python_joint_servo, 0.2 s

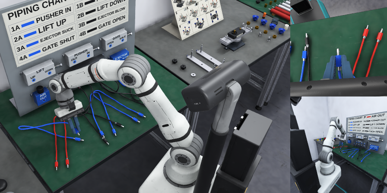R joints -12 31 94 13 78 -153, 523 150 85, -40 14 -91, 34 94 0, 11. Torso joints 350. Base. Camera -219 809 1222, 37 -62 -69, -83 -55 4
arm.servo_j([-0.211, 0.535, 1.634, 0.231, 1.353, -2.672])
arm.gripper.move(0.011)
torso.move(0.350)
base.move(0.000, 0.000, 0.000)

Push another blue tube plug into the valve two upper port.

arm.servo_j([-0.114, 0.497, 1.658, 0.311, 1.331, -2.505])
arm.gripper.move(0.000)
